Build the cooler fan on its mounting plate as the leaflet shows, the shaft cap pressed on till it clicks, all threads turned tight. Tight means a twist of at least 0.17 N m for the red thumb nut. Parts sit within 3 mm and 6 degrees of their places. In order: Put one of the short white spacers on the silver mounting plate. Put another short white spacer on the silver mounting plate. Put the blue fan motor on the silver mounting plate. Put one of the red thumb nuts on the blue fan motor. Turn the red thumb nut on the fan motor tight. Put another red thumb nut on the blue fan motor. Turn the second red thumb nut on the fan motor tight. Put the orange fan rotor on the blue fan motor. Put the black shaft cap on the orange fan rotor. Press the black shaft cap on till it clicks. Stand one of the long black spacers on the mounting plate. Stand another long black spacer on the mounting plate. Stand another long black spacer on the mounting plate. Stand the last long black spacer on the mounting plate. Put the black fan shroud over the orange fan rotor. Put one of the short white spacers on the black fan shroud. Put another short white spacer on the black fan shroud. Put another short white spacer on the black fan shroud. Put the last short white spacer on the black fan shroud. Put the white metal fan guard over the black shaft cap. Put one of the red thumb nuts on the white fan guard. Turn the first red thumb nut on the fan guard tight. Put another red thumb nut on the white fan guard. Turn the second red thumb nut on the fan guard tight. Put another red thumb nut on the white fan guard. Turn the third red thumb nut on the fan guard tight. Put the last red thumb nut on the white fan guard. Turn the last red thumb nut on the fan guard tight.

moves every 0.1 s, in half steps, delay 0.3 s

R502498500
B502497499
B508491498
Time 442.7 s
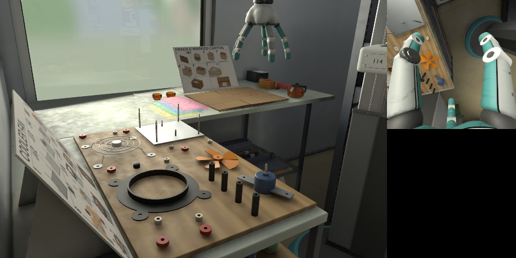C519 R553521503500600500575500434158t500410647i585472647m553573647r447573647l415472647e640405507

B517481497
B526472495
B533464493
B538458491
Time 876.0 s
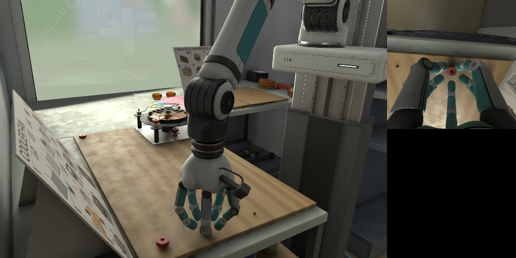C519 R508593384500600500406500534035t500474646i524492646m515520646r485520647l476492646e552460443

hold
Rt500501500i499500500m499499500r501498500l501500500
Rt500504500i496501500m497496500r503496500l505501500
Rt500508500i492503500m495493500r505493500l508502500
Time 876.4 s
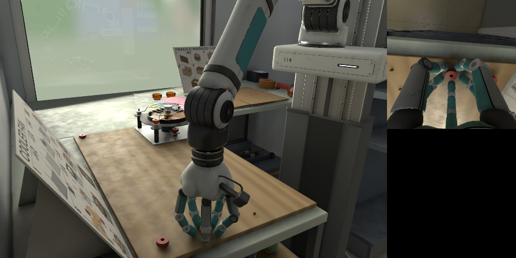C519 R508595384500600500406500534035t500474646i524492646m515520646r485520647l476492646e552461442

Rt500510500i490503500m494492500r503496500l510503500
Rt500504500i495502500m497496500r503495500l505502500
Rt500501500i499500500l501501500
Rt500503498i495502497m496494497r504495497l505502497
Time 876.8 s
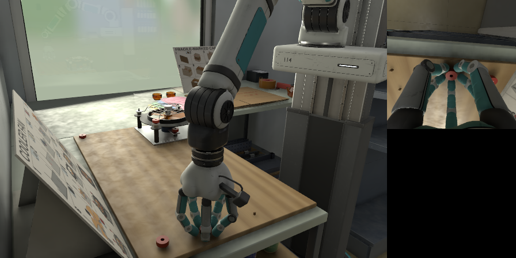C519 R508595384500600500406500534022t500481647i518494647m511515647r489515647l482494647e552461442

Rt500507496i490503494m494491494r506492494l510503494
Rt500509495i488504493m492488492r508490493l513504493
Rr507490493l511504493
hold
hold
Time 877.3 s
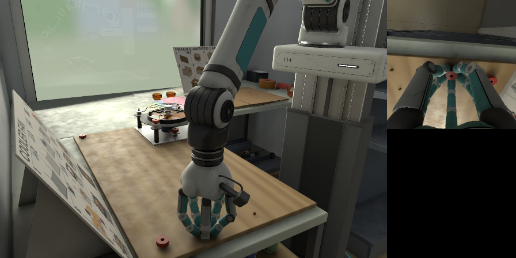C519 R508595384500600500406500534019t500482646i517494647m510515647r490514647l484494646e552461442

R500490512500498500500r506491494l510504494
R500482524500494500500
R500478553498486500500
R499480581500480500500
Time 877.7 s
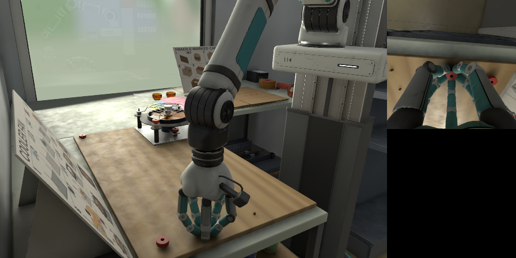C519 R508595384500600500406500534019t500482646i517494646m510514647r490514646l484494646e552461443

R500480601500474500500
R499478609500470500500
R500478611500470500500
R500478611500470498500
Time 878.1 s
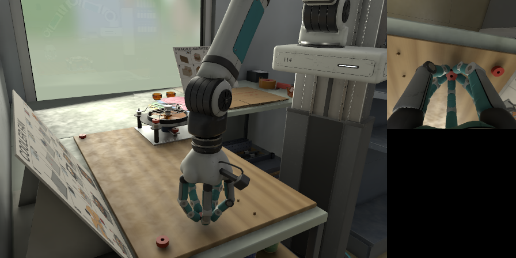C519 R508591396500600500403500523019t500482646i517494646m510514647r490514646l484494646e551450449

R500478611502470498500m494488493
R498478611502470500500
R499478609500470500500
R501478609500472500500
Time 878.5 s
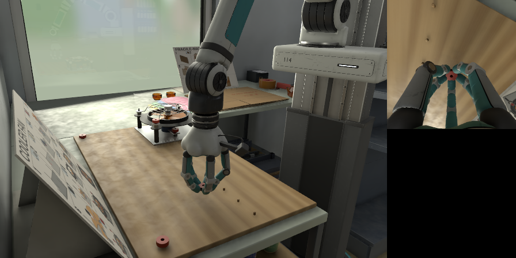C519 R507587420500600499400500501019t500482646i517494646m510514647r490514646l484494646e549438461

R500478611502472500500
R500478611502470500500i488504493r505491495l510504495
R499478609500470500500
R499480609500470500500
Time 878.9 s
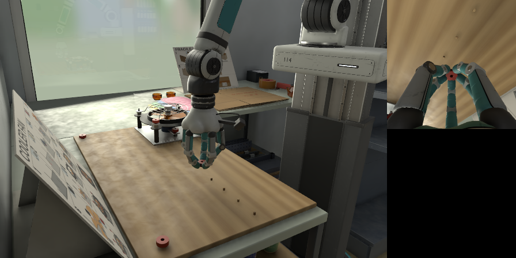C519 R507583443500600499402500480019t500482646i517494646m510514647r490514646l484494646e547430473

R501480609502470500500
R501478609502470500500
R501478609502470500500
R500478611502470500500
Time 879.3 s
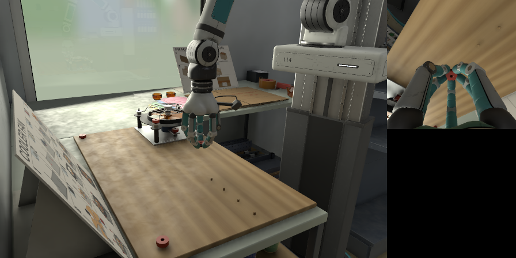C519 R506578467500600499409500458019t500482646i516494646m510514647r490514646l484494646e547423487

R501480609502470500500
R501480609502470500500
R501478609502470498500
R501478608500470498500
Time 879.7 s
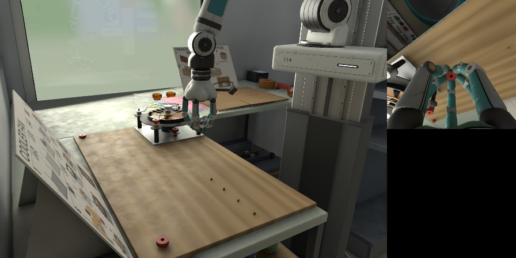C519 R506574490500600499420499439019t500482646i516494646m510514647r490514646l484494646e549419501

R500484601500472500500
R500490587502476500500
R501500559502484500500
R499508530502492500500
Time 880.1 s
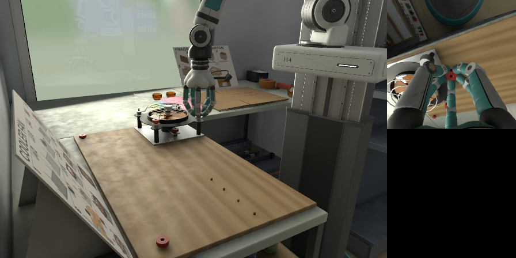C519 R506570510500600499434500425019t500482646i516494646m510514647r490514646l484494646e551416510

R500514510502496500500
R500512502t500509495m495487492
R500508500
hold
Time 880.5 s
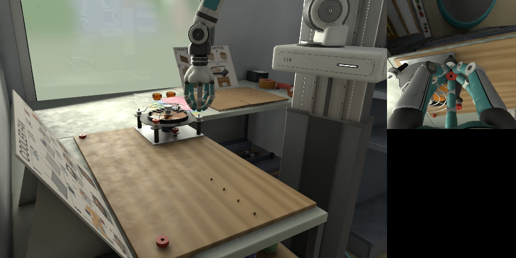C519 R506571524500600500444500417019t500482646i516494646m510514647r490514646l484494646e551417518

hold
hold
hold
hold
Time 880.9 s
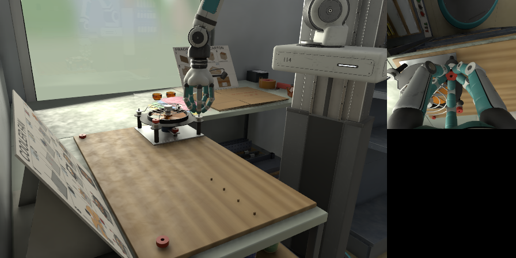C519 R506572524500600500444500417019t500482646i516494646m511514646r490514646l484494646e550418518

R505500497
hold
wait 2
R500502500m494488493r505492495
R500506500
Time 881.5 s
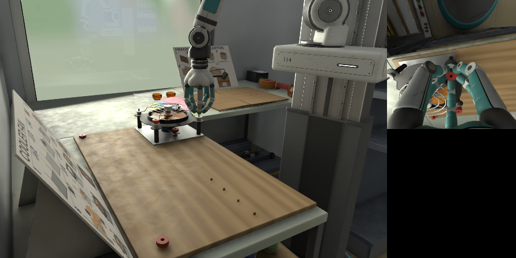C519 R506572524500600500444500417019t500482646i516494646m511514646r490514646l484494646e550418517

R502508500
R502508500
R502508500
R502508498
R502506498
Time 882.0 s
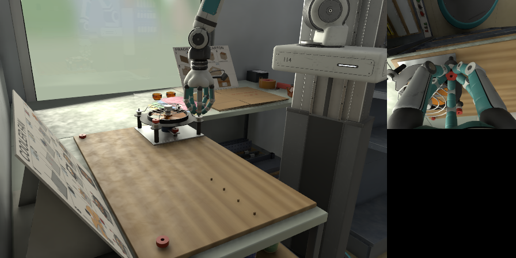C519 R506574524500600500444500417019t500482646i516494646m511514646r490514646l484494646e548419518

hold
hold
Rt500507497i492503496m495492496r504494497l508504496
Rt500502499i497501499m498497499r501498499l503501499
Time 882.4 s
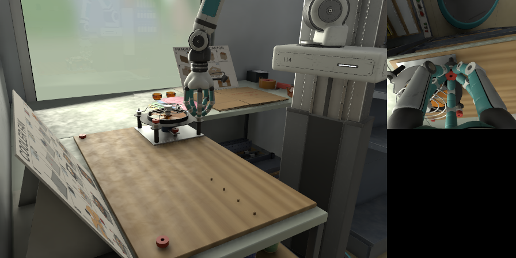C519 R506575524500600500444500417020t500481646i517494646m511514647r489514646l483493647e547420518

Rt500499500i501500500m501500500r500501500l499500500
Rm501500500
Rm501501499r500501499
Rt500500499i501500499r499501499l499500499
Rt500498500i502500500m501502500r499502500l498500500
Rt500498499
R502496500
R502482500t500501500
R502470500500494500500t500500501i499501501m499499501r500500501l502502500
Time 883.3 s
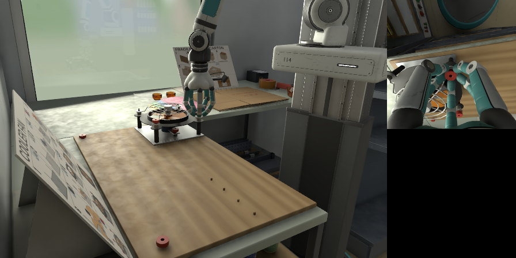C519 R506575523500600500444500417025t500478646i519493646m512516646r488516646l480493647e547420518

R502474500500460500500t500503501i496502501m497497501r502497501l505502500
R502490500500424500500t500504500i495502500m497496500r503496500l505502500
R500498500500406500500t500505500i495502499m497496499r503496499l505502499
R500500500500404500500t500505500i497501499
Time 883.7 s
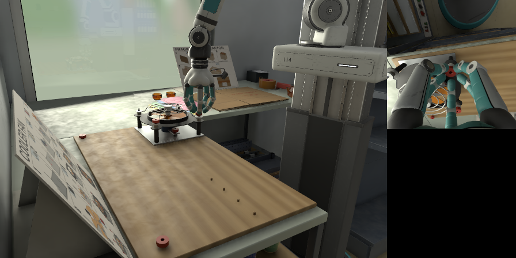C519 R506571523500600500454500411025t500478647i519494647m511516647r488516647l481494647e551417517

R500498500500404500500t500501500m499498499
R502498500500402500500t500505497i491503495m494492495r506492495l509503495
R502498500500402500500t500501500i499500500m500499500r501500500l501500500
R502498500498404500500t500504499i495501498m497496498r503497498l504501498
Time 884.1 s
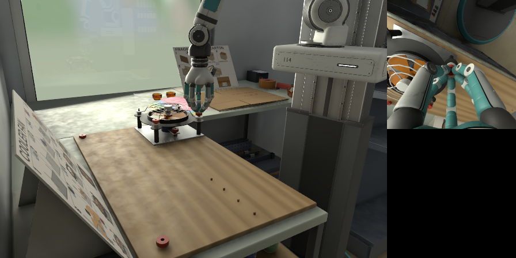C519 R506571523500600500522500402015t500484647i514496646m509512646r491512646l486496646e551417517

R500498502498404500500t500509495i488504492m492490492r507490492l512504492
R502502502500410502500t500516490i478507484m486481484r513482485l521507485
R502512500500442502500t500498501i504499502m502503502r498503502l496499502
R502520498500484500500i506499503m504504503l494499503
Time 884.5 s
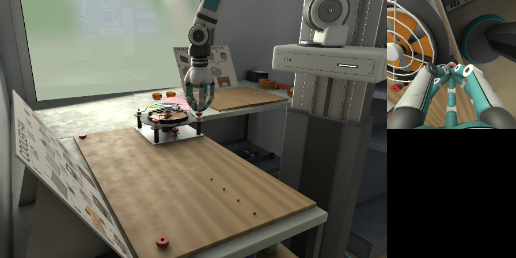C519 R506571524500600500581499441006t500487645i509496644m506508644r494509644l491497644e551417517

R500514500500540500500i506499503r497503503l494499503
R502510500500584500500t500500501m503503502
R502510500500606500500t500502499i500501500m500499500r499499500l500501500
R502510500500610500500t500505498i496502498m497497498r502496498l504502498
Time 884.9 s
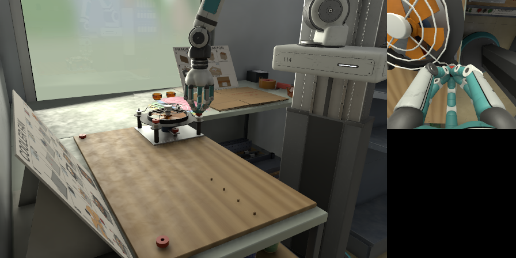C519 R506573524500600500591500459009t500486646i510496644m506509645r493510645l490496644e549418517

R504510501500610500500t500505497m497496498
R504510501500610498500t500505497i495503497m496495497r503495497l505502497
R502508500500610498500t500505497i494503497m496495497r504495497l506502497
R502508498500610500500t500506497i493504496m495494496r505494496l507503496
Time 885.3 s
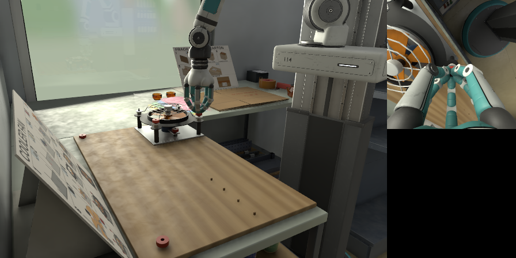C519 R506573524499600500530500405007t500487646i509496644m506508644r493509644l490497644e549418518

R504508499500610500500t500507497i492504496m495493496r505493496l508503496
R504508499500610500500t500508496i491504495m494492495r506492495l508503495
R504508499500610498500i492504495
R504508499498610500500t500506497i494503496m496494496r504494496l506503496
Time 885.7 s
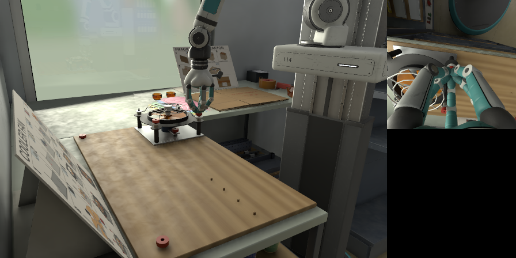C519 R506573524499600500462500407006t500487645i509496644m506508644r494509644l491497644e549418517

R505508497498610500500t500504498i497502498m498497498r503497498l503502498
R505508497500610500500t500503499i498502499r502498499l502501499
R503508496500610498500t500502499i499501499m499498499r502499499l501501499
R503508496498610500500m499499499r501499499
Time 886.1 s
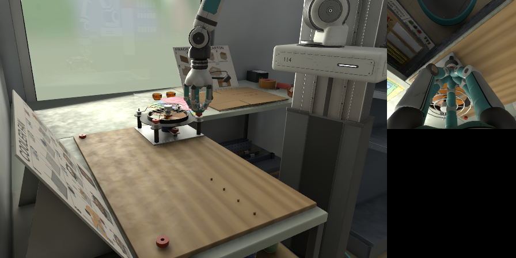C519 R506573524499600500404499471006t500487645i508496644m505508644r493508644l491496644e549418518

R503508496498610500500t500501499i500501500m500499500r501500500l500501500
R503508496500610500500r501499500l501501500
R503508496500610498500t500504498i496502498m498496498r503496498l504502498
R502508498498610500500t500505498i494503497m497495497r504494497l506502497
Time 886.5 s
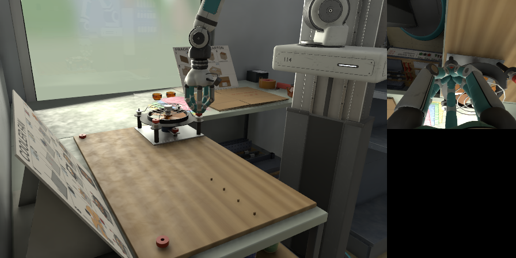C519 R506573524500600500412500548007t500487645i509496644m505508644r493509644l490497644e549418518

R502508498498610500500t500506497m496494496r504494496
R504508499500610500500m497495497r504495497
R504508499500610498500t500504498i497502498m498497498r503496498l503501498
R504508499498610498500t500503499i498502499r502497499l502501499
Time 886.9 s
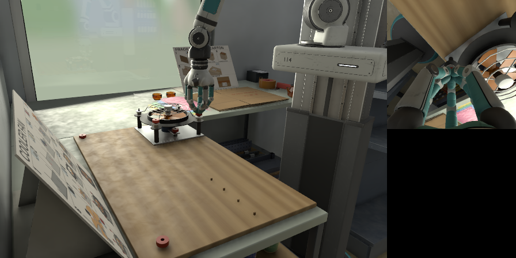C519 R506573524499600500472500596006t500488645i508496644m506508644r494509644l491497644e549418518

R504508499498610500500t500502499m498498499r501497499
R504508499500612500500i499501499m499498499r501498499l501501499
R505508497500612500500t500501499i500501500m499499500r500499500l500501500
R505508497500610498500
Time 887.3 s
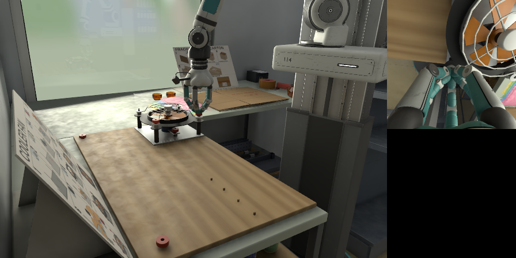C519 R506573524500600500549500587006t500487646i509496644m506508644r494509644l491497644e549418518

R505508497500608498500t500499501i504499503m502504503r497502503l495499503
R505508497500582500500i504499502r498502502l496499502
R505508497498540500500m502505503r497502502l496499502
R504510499498512500500r497502502
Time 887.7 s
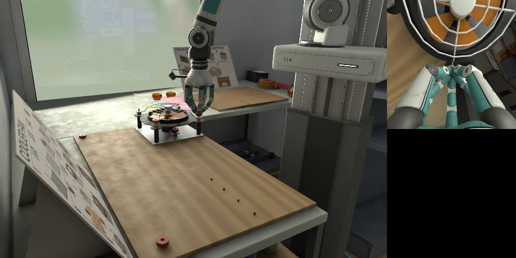C519 R506573524500600500596500526008t500486646i510496645m507508645r494510645l491497644e549418517

Rm501506503l496499502
Rr496503502l496499502
R504504499m501507504r496503503l495499503
R504496499m502508504
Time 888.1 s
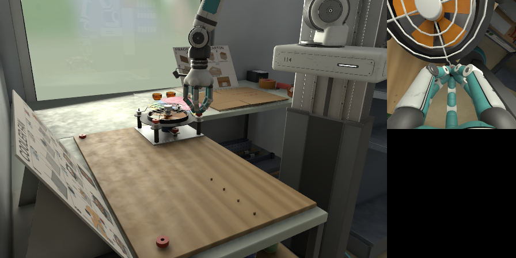C519 R506573524500600500600500509009t500485647i511496645m508509645r494510645l489496645e549418518

R506494499500474500500i502500501r496503503l495499503
R504496499500432500500l499500500
R502496500500402500500m500499499r501500499l501500499
R500498500500394500500m499496498r502499498
R502498500500392500500l501500499
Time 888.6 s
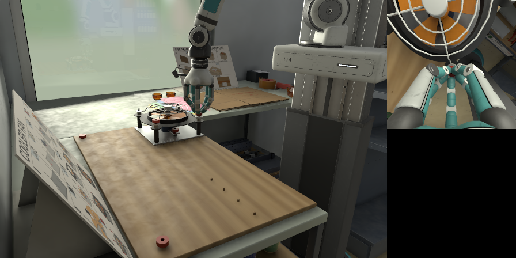C519 R506572524500600500597500523016t500486647i513495646m509515649r490513648l484495648e550418517

R502498500500392500500
R502498500500392500500
R500500500500394500500
R500500500500394500500
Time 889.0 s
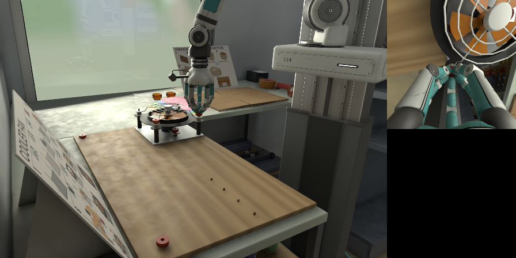C519 R506572524500600500544500590013t500486647i513495646m509512647r491512646l486496647e550417517

R502500500498392500500
R502498500498392500500
R502498500500392500500
R502498500500392502500
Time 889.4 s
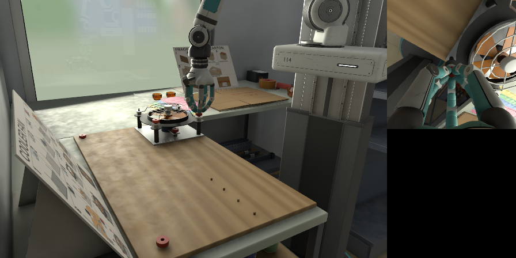C519 R506572524500600500467500595013t500486647i513495646m509512647r491512646l486496646e550417517

R502500500500392500500
R502500500500394500500
R500498500500392500500
R500498500500392500500
